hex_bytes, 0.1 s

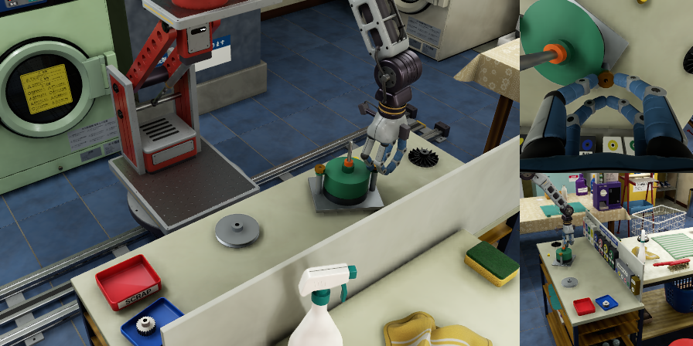R 294 814 1078, 0 100 0, 77 0 64, 20, tips 18 -18 146, 18 18 146, -18 6 142, -18 -6 143. Base. Camera 911, 0 61 79, 100 0 0

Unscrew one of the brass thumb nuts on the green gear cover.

80882E800802802518F6280080E7FC8007F27FD800800800800800800800800800
